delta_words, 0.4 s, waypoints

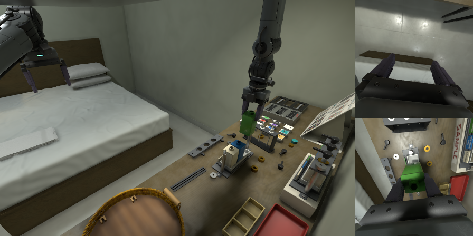R 322 374 653, 0 100 0, 66 0 -75, 51. L -461 205 595, 0 100 0, -77 0 -64, 94. Base. Camera 1423, -1 51 86, 100 1 0

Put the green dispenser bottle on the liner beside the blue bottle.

R right 2 down 90 away 6 tipaway 0 close 10 L near 1 B500500500
